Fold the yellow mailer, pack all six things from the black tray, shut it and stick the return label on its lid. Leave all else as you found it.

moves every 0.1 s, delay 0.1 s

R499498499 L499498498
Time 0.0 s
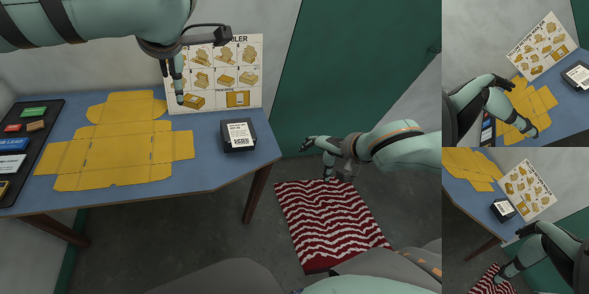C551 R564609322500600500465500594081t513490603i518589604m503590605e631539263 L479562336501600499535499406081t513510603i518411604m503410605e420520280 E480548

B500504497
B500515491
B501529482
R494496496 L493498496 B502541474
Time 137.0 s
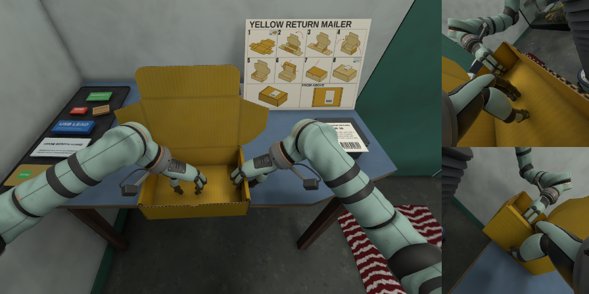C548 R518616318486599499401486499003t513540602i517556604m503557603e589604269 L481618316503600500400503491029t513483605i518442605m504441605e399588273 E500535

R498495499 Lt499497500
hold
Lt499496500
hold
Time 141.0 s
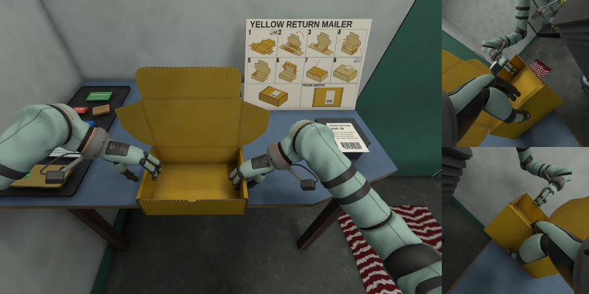C548 R516617318485599499401485499006t513537602i517555604m504554603e588605269 L457602316516599503402516492030t513483605i518441605m504440605e383579260 E500535

R499498501501503500500i500497499m500493498 L498519504499503500500
Rm500493497 L499520502t500499500
Ri500497499 L500520500
Rt501509496 L501521498
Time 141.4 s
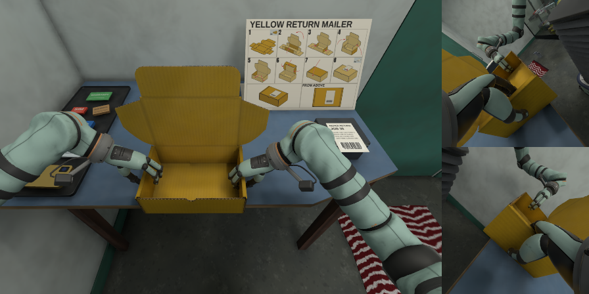C548 R516617318485599501401485502005t513536602i517555604m503554603e588605268 L456611317516599501402517494029t512481604i518441605m504440605e385584259 E500535

Rm500493497 L501516498
hold
Ri500497499
hold
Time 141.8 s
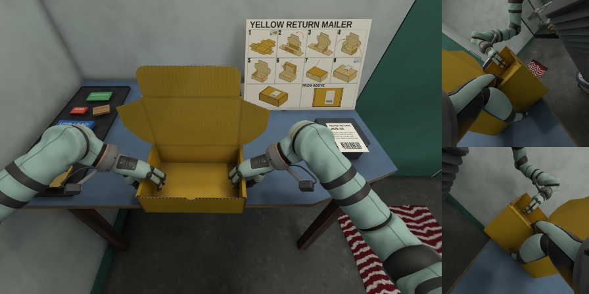C548 R516617318485599501401485502005t513537602i517554604m503554603e588605269 L456616317516599501402516494028t513481604i518441605m504440605e386587258 E500535

Rm501492497
Rt501501500i500500501m501499501 Lt500495500i500505500m500505500
Rt501506498i500496499 L500498500
Rt502511495i500492498m500497499 Li500506500m500505500
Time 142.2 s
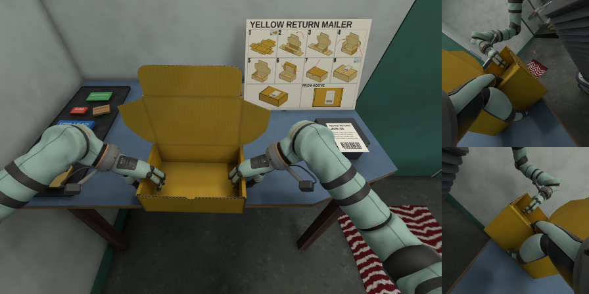C548 R516617318485599501401485502006t513536602i517555604m504555605e588605269 L456616317516599501401516494022t513478604i518444606m504444605e386587258 E500535

Rm500496498 L501497499t500496500i500506500m500505500
R500498499t501512495i500492498m500495498 Lt500496500i500506500m500505500
R500497499 L500497499i500506500m500505500
R501497499 L500497499t500501500i500506500m500505500
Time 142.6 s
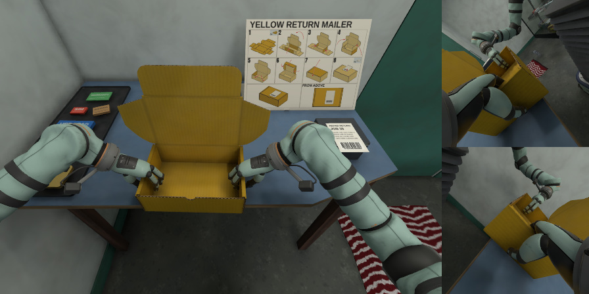C548 R516617318485599501401485502005t513537602i518554604m504554604e588605269 L456616317516599501401516494012t513475605i518451606m504449605e386586259 E500535

R501497499 Li500506500m500505500
R500497499 L501497499i500506500m500505500
R500497499 Li499502499m500505500
L500498499t500496499i499504498m500501499
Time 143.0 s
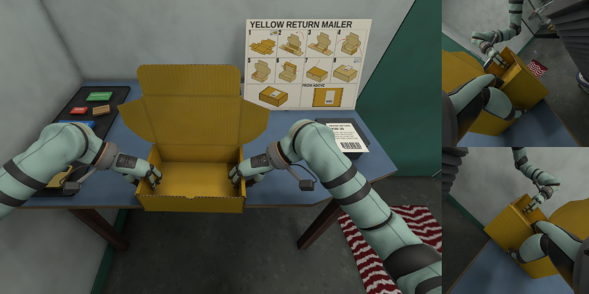C548 R516616318485599501401485502005t513537602i518554604m504554604e588604269 L456615317516599501401516494009t513476605i518456606m504454606e386586259 E500535

Lt501489497i499508497m500502498
Lt502482495i499511495m500504497
Lt502480493i499512494m500505497
Li499512494
B504500500
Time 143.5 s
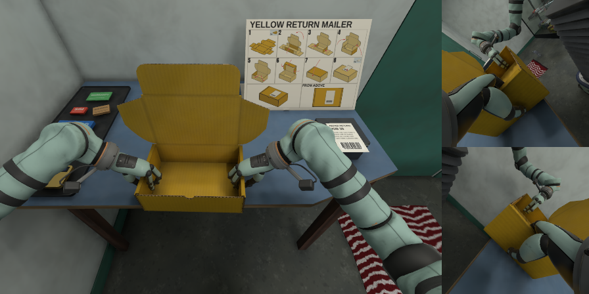C548 R516616318485599501401485502005t513537602i518554604m504555604e588604269 L456615317516599501401516494005t512474604i516458605m503456604e386586259 E500535

Li502512494 B514499500
Li502512494 B523497501
R502501504499500501500 B524497501
B515498500
